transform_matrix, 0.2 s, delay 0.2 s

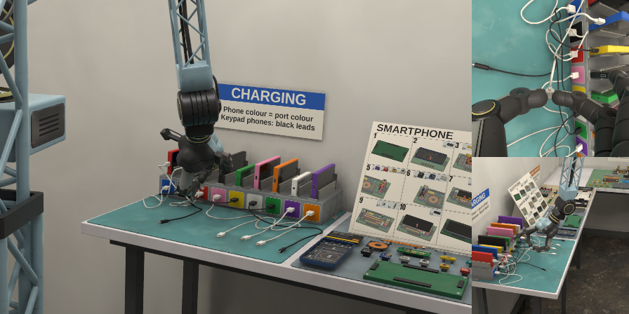R 666 -281 94, 61 7 -79, 74 -41 54, 5, tips 0 -16 158, 30 94 176, 0 12 161, -30 95 176. Camera -938 -542 495, 97 10 -20, 12 -99 5
matrix: 0.287 0.736 0.613 0.666 0.910 -0.409 0.066 -0.281 0.299 0.539 -0.787 0.094; gripper: 0.005; thumb: 0.000 -0.016 0.158; index: 0.030 0.094 0.176; middle: 0.000 0.012 0.161; ring: -0.030 0.095 0.176

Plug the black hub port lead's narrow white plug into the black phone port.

matrix: -0.269 0.573 0.774 0.694 0.921 -0.081 0.380 -0.286 0.280 0.816 -0.506 0.100; gripper: 0.000; thumb: 0.000 -0.003 0.149; index: 0.030 0.095 0.176; middle: 0.000 -0.008 0.148
